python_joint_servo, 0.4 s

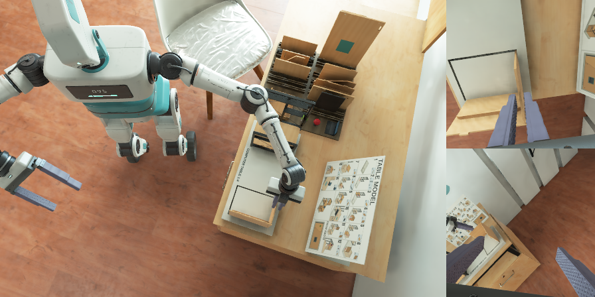R joints 99 47 -64 104 103 -71 -131, 505 -70 502, 38 65 -66, 35 -76 -55, 128. L joints 61 70 -56 54 88 -78 -40, 502 622 177, 24 -8 -97, 34 94 0, 14. Torso joints 381. Base. Camera 688 415 1482, -31 0 -95, 2 100 -1
right.servo_j([1.726, 0.827, -1.121, 1.816, 1.804, -1.238, -2.284])
right.gripper.move(0.128)
left.servo_j([1.071, 1.224, -0.972, 0.943, 1.530, -1.369, -0.699])
left.gripper.move(0.014)
torso.move(0.381)
base.move(0.000, 0.000, 0.000)

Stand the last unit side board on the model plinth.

left.servo_j([1.277, 1.144, -0.987, 0.889, 1.328, -1.536, -0.928])
left.gripper.move(0.019)
